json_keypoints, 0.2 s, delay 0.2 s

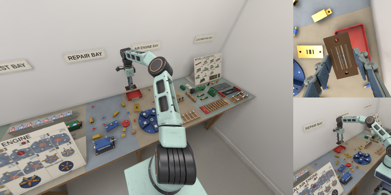R 685 -30 170, -1 1 -100, 100 0 -1, 49. Base. Camera -5 103 714, 65 -27 -71, -38 -92 0
{"arm": {"points": [686.8, -32.0, 289.7, 650.8, -30.2, 170.1, 720.2, -30.5, 169.3]}, "base": [0.0, 0.0, 0.000]}

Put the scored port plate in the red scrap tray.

{"arm": {"points": [725.0, -57.7, 222.5, 696.3, -56.8, 102.4, 754.3, -57.0, 102.6]}, "base": [0.0, -0.1, 0.000]}
